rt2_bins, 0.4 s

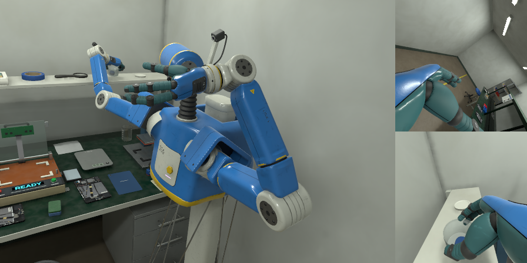R -18 -923 1260, -21 -74 -64, -97 26 2, 57, tips 15 12 124, 21 83 125, 4 84 125. L 397 304 1522, 74 -68 -1, -65 -71 26, 96, tips 15 12 123, 21 -106 124, 4 -106 125. Base. Camera 667 864 1673, -57 -73 -39, -81 57 11

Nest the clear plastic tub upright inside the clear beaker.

0 132 185 141 128 128 133 143 128 129 127 128 128 128 128 127 128 128 128 128 128 128 128 0 128 128 128 128 128 128 128 128 128 128 128 128
